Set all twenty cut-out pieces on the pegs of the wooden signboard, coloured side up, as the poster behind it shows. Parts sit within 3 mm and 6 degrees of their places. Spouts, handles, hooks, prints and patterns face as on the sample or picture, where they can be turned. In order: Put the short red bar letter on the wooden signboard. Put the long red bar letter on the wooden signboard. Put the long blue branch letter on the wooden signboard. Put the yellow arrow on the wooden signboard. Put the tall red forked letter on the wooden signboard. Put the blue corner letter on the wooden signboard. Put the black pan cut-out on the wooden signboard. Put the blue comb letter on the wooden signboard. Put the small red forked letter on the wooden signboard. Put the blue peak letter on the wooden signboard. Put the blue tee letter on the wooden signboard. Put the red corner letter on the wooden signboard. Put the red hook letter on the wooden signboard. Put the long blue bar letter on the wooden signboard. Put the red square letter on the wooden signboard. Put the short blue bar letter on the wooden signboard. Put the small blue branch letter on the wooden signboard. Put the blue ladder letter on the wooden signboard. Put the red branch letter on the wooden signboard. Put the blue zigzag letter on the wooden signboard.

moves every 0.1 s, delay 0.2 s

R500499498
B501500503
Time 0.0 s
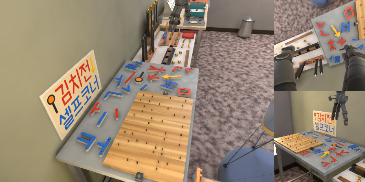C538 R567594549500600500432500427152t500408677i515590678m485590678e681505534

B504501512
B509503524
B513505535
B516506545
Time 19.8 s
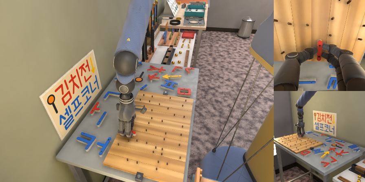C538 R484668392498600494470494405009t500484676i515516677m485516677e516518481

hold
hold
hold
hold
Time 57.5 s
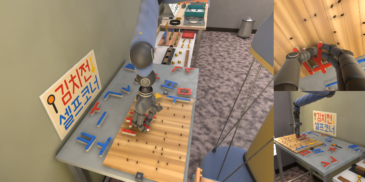C538 R504664397495600496431493428009t500485676i515517678m485516678e520543502

R501504499
R501505499
R501505499
R501504499
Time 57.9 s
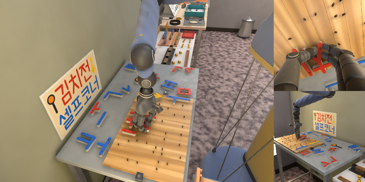C538 R504666397494600496431493428009t500485676i515516678m485516678e520544502

R501503499
R501503499
hold
R501500499
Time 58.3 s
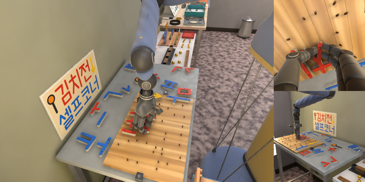C538 R504668397494600495431493428009t500485676i515516678m485516678e520546502

hold
hold
R501499499
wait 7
Rt500509496i500493497m500492496
Rt500503499i500497499m500497499
Rt500499500i500501500m500501500
Rt500498500i500502500m500502500
R501499499t500497500i500503500m500503500
Rt500497500i500503500m500503500
Ri500502500m500502500
Rt500498500m500499500
R501498499t500498500m500499500
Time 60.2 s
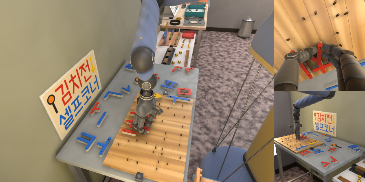C538 R504668397494600495431493428018t500480677i515521678m485520678e520546502

R501493499i500499500
R500487501
R497484507500499500500
R493484514500497500500
R486487526500496500500m500501500
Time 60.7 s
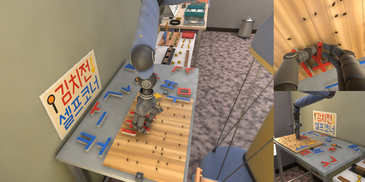C538 R503664398494600495431493428019t500479677i515520678m485520678e520543504

R479490537500494499500e507488528
R474494545501493499500e509487532
R473497547500492500500e511492533
R473499548500492500500e512493533
